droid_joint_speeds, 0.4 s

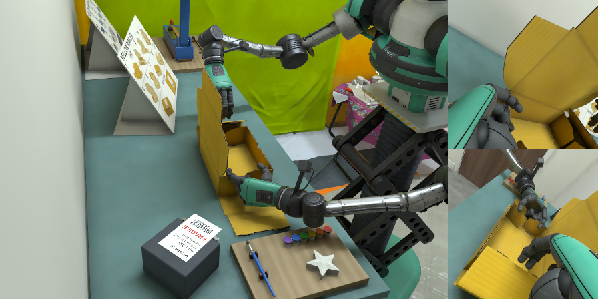R joints 49 23 -23 75 75 -94 -65, 543 -139 118, 0 10 -99, 4 99 10, 54, tips 15 13 125, 24 83 126, 7 82 126, -10 40 67, -21 39 59. L joints 27 35 -34 75 132 -38 -13, 549 96 66, -7 -98 -17, -100 7 0, 45, tips 21 -6 124, 15 -89 124, 6 -44 74, -10 -41 66, -21 -39 59. Torso joints 284. Base. Camera 866 865 689, -26 -79 -56, -96 29 4

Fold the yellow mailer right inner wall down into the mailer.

[-0.21, -0.01, 0.37, -0.14, 0.44, 0.05, -0.32, 0.00, 0.000, -0.046, -0.004, 0.000, 0.042, -0.003, 0.000, 0.045, 0.000, 0.000, 0.000, 0.000, 0.000, 0.000, 0.000, 0.00, 0.00, 0.00, 0.00, 0.00, 0.00, 0.00, 0.52, 0.000, 0.000, 0.000, 0.000, 0.000, 0.000, 0.000, 0.000, 0.003, 0.000, 0.000, 0.000, 0.000, 0.000, 0.000, 0.000, 0.000, 0.000, 0.000]
